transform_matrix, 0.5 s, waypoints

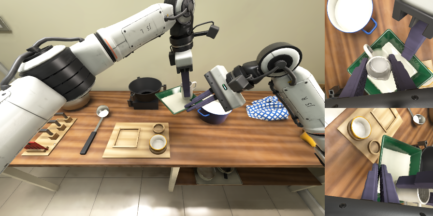R 471 -106 203, 27 55 -79, 72 42 55, 6. L 541 -102 241, 9 -24 -97, -99 9 -11, 46. Base. Head 0 42. Camera 154 0 487, 74 0 -67, 0 -100 0
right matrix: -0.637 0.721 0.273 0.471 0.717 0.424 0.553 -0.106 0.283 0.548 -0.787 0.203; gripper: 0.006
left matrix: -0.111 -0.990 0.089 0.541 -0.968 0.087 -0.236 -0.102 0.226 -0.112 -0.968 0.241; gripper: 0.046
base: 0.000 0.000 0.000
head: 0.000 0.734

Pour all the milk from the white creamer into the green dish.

right matrix: -0.641 0.713 0.284 0.470 0.714 0.419 0.561 -0.107 0.281 0.563 -0.778 0.205; gripper: 0.000
left matrix: -0.111 -0.990 0.089 0.541 -0.968 0.087 -0.237 -0.102 0.227 -0.112 -0.967 0.242; gripper: 0.036
